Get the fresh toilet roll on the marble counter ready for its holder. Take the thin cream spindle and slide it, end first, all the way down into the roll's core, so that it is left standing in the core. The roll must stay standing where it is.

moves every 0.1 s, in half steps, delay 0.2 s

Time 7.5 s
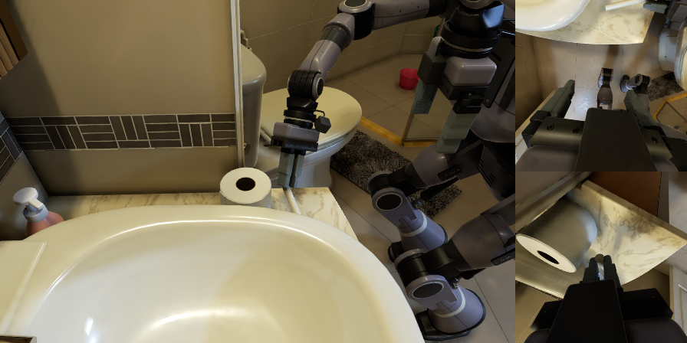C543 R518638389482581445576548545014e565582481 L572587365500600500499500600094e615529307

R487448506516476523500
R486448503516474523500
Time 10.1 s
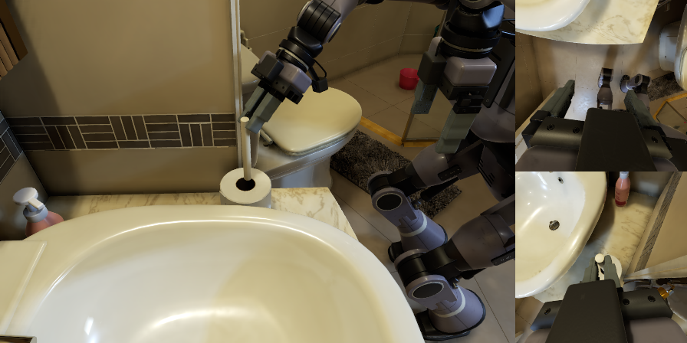C543 R498598384443571459441500581014e568559468 L572587365500600500499500600094e615529307

hold
R500502500
R497514501497500501500
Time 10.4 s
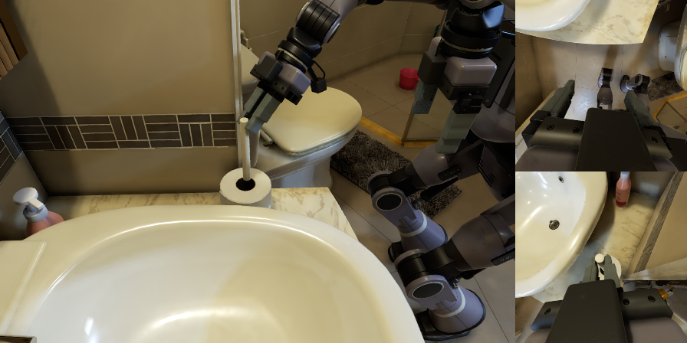C543 R498598384443571459441500581014e568559468 L572587365500600500499500600094e615529307

R493530503494500501500
R495556504
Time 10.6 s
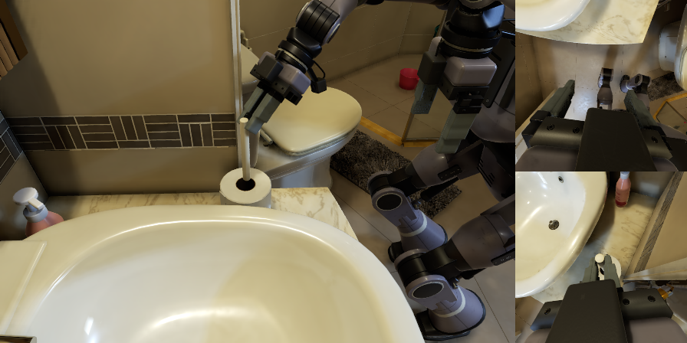C543 R497599384442570458441500581014e568559468 L572587365500600500499500600094e615529307

R500576500
R501584498
